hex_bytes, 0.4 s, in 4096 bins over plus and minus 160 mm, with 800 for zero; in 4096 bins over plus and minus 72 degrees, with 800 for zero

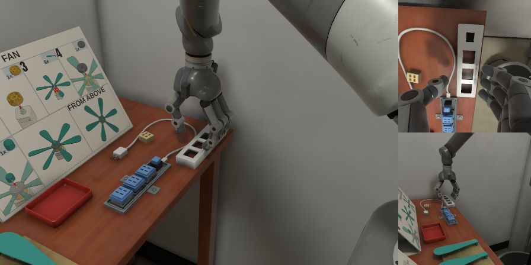R 4 485 769, 0 100 0, 88 0 -47, 67, tips 0 -46 176, 30 44 178, 0 44 178, -30 44 178. Camera 547, 1 54 84, 100 -2 0

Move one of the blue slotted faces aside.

80080080080080080044F80067F836800AB27C280097F828800AB47C2
